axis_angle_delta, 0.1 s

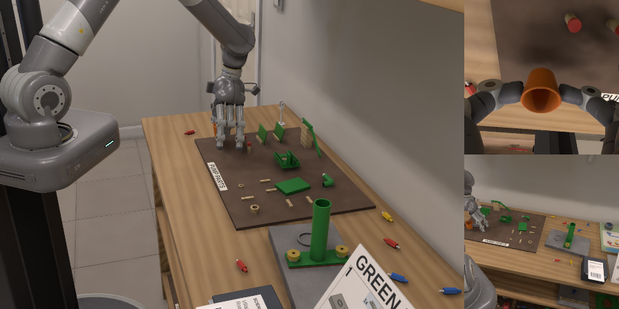R 303 465 58, -16 -12 -98, 63 -78 -1, 36, tips 0 -31 158, 30 100 174, 0 28 160, -30 100 174. Camera 818 -793 675, -31 83 -46, 94 35 0

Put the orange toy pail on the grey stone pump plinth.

position: 3.0 -3.3 0.8; rotation: 0.07 -0.06 1.00 7.2; gripper: 2.1; thumb: 0.0 0.3 -0.1; index: 0.0 0.0 0.0; middle: 0.0 -0.5 -0.2; ring: 0.0 0.0 0.0
